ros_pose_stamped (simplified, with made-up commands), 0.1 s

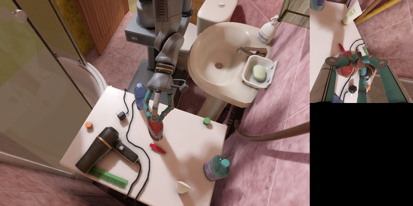R 640 233 171, 83 9 -55, 36 -84 41, 18, tips 0 -20 145, 8 4 146, -17 14 145. Camera 876 327 741, -44 -17 -88, -34 94 -2
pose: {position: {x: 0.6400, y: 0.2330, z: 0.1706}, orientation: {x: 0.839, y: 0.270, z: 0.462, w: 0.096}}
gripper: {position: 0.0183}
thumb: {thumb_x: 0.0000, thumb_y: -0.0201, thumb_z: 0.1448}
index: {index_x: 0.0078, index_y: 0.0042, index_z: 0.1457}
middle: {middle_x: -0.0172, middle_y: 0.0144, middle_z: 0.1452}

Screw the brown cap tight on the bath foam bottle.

pose: {position: {x: 0.6382, y: 0.2305, z: 0.1603}, orientation: {x: 0.869, y: 0.171, z: 0.439, w: 0.148}}
gripper: {position: 0.0034}
thumb: {thumb_x: 0.0000, thumb_y: 0.0029, thumb_z: 0.1318}
index: {index_x: -0.0242, index_y: -0.0138, index_z: 0.1177}
middle: {middle_x: 0.0108, middle_y: -0.0066, middle_z: 0.1242}
